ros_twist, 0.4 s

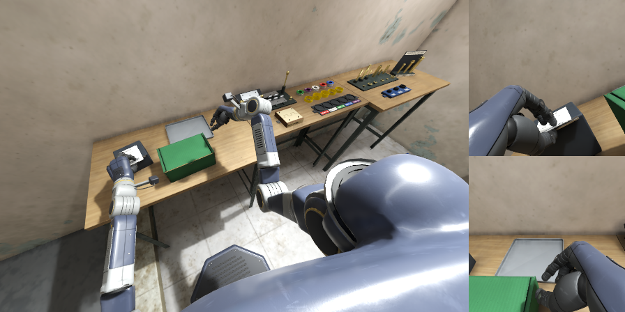R 609 -171 159, 12 67 -74, 99 -17 0, 5, tips 15 32 125, 15 61 125, 6 44 74, -10 40 66, -21 39 60. L 622 189 86, 72 -7 -69, -69 -15 -71, 8, tips 15 -37 124, 23 -55 125, 6 -65 125, -10 -40 66, -22 -39 59. Base. Camera 101 -32 624, 54 -26 -80, -43 -90 0

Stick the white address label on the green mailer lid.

right_twist: {linear: {x: 0.000, y: 0.000, z: 0.000}, angular: {x: 0.00, y: 0.00, z: 0.00}}
right_gripper: {position: 0.005}
right_thumb: {thumb_x: 0.000, thumb_y: 0.000, thumb_z: 0.000}
right_index: {index_x: 0.000, index_y: 0.000, index_z: 0.000}
right_middle: {middle_x: 0.000, middle_y: 0.000, middle_z: 0.000}
right_ring: {ring_x: 0.000, ring_y: 0.000, ring_z: 0.000}
right_little: {little_x: 0.000, little_y: 0.000, little_z: 0.000}
left_twist: {linear: {x: -0.005, y: 0.000, z: 0.015}, angular: {x: 0.00, y: 0.00, z: 0.00}}
left_gripper: {position: 0.002}
left_thumb: {thumb_x: 0.001, thumb_y: -0.011, thumb_z: -0.004}
left_index: {index_x: 0.000, index_y: 0.006, index_z: -0.002}
left_middle: {middle_x: 0.000, middle_y: 0.008, middle_z: -0.004}
left_ring: {ring_x: 0.000, ring_y: 0.001, ring_z: -0.003}
left_little: {little_x: 0.000, little_y: 0.000, little_z: -0.003}
cmd_vel: {linear: {x: 0.000, y: 0.000}, angular: {z: 0.000}}
